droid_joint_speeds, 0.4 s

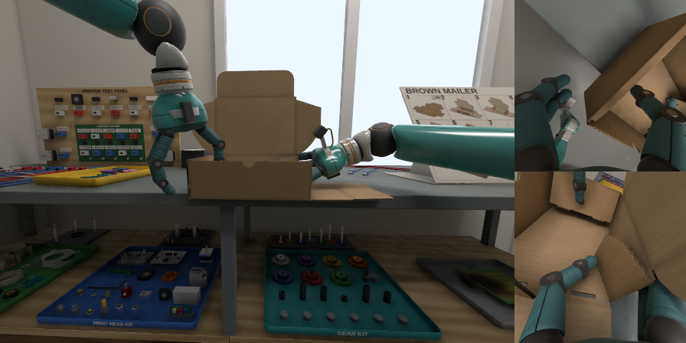R joints 83 49 -38 73 122 -60 1, 634 -35 818, 6 92 -38, 94 7 34, 28, tips 0 -13 143, 12 38 147, -12 26 148. L joints 144 68 -110 111 -80 60 20, 541 133 837, 22 -10 -97, 64 -74 22, 87, tips 0 53 145, 12 -51 147, -12 -51 146. Torso joints 316. Base. Head 2 8. Camera 178 3 897, 99 3 -14, 3 -100 0

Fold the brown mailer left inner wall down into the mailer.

[0.00, 0.00, 0.00, 0.00, 0.00, 0.00, 0.00, 0.78, 0.000, 0.000, 0.000, 0.000, 0.000, 0.000, 0.000, 0.000, 0.000, 0.07, -0.11, -0.12, 0.16, -0.66, 0.08, -0.17, 0.35, 0.000, -0.003, -0.001, 0.000, 0.000, 0.000, 0.000, 0.000, 0.000, 0.000, 0.000, 0.000, 0.000, 0.00, 0.00]
